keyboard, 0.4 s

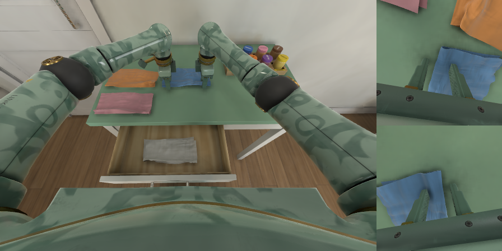R 75 444 477, 0 100 4, 7 4 -100, 39. L -97 444 468, 0 100 5, -8 -5 100, 38. Base. Head 0 62. Camera 1285, 0 88 47, 100 0 0

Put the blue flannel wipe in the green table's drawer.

R> f3 L> f3
